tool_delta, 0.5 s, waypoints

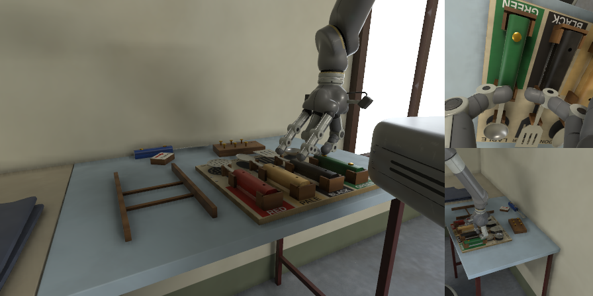R 254 188 629, -8 99 -7, -81 -11 -58, 17, tips 0 -22 158, 30 123 158, 0 18 160, -30 124 157. Camera 248, -1 26 97, 100 2 0

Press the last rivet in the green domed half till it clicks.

R501497523502499500500t500500499i500502498m500500500r500500501
